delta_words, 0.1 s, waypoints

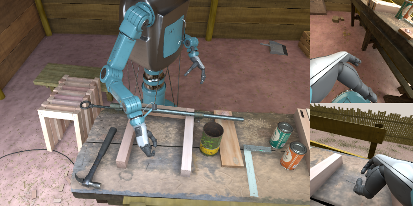R -1 878 624, 54 84 -9, -17 0 -99, 8, tips 18 30 106, 18 64 108, 6 43 74. L 240 947 1217, -41 67 -63, -89 -43 12, 96, tips 15 12 123, 21 -106 124, 4 -106 125. Camera 931, 0 69 72, 100 0 0

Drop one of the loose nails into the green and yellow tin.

R right 35 down 55 near 10 tipright 1 close 1t500500501i500500499m500501499 L down 1
